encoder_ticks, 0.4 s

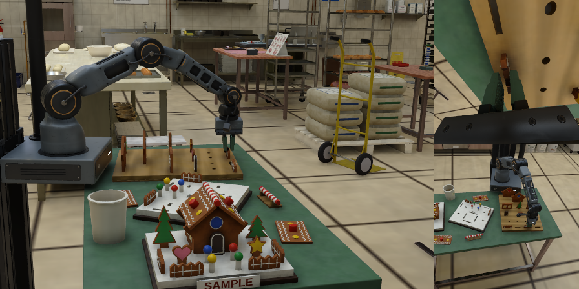R joints -24 57 67 0 56 108, 594 233 60, 1 0 -100, -99 -10 -1, 14. Torso joints 539. Base. Camera 551 -1713 559, 0 97 -25, 100 0 1
1780,2693,2811,2046,2684,3273,14,539,0,0,2048

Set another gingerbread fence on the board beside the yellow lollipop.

1780,2716,2806,2046,2667,3273,7,539,0,0,2048
